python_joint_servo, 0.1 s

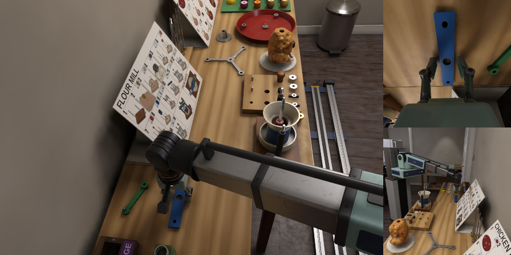R joints -10 78 118 114 0 -79 -112, 717 117 20, 0 1 -100, 85 52 0, 48. Torso joints 695. Camera 377 333 779, 48 -44 -76, -76 -64 -11
arm.servo_j([-0.172, 1.370, 0.118, 0.114, 0.006, -1.370, -1.947])
arm.gripper.move(0.048)
torso.move(0.695)

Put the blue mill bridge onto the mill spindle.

arm.servo_j([-0.172, 1.367, 0.118, 0.114, 0.007, -1.367, -1.947])
